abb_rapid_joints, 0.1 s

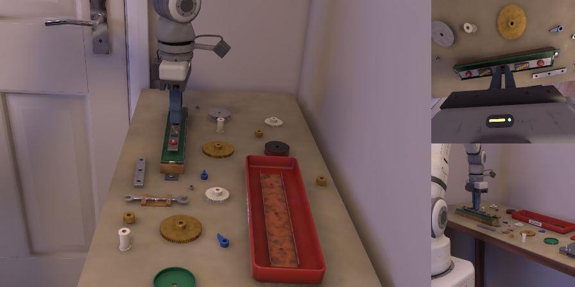R joints -17 24 109 0 47 36, 535 143 59, 0 0 -100, -33 -94 0, 7. Torso joints 435. Base. Camera 367 -687 444, 26 85 -47, 96 -27 5
MoveAbsJ [-16.8,23.9,108.7,0.0,47.1,36.0], vmax, fine, tool0;
g_MoveTo 7.1;
Set_torso [434.7];
Set_base [0.0,0.0,0.0];

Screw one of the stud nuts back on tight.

MoveAbsJ [-16.7,23.7,108.9,0.2,47.1,64.8], vmax, fine, tool0;
g_MoveTo 0.0;
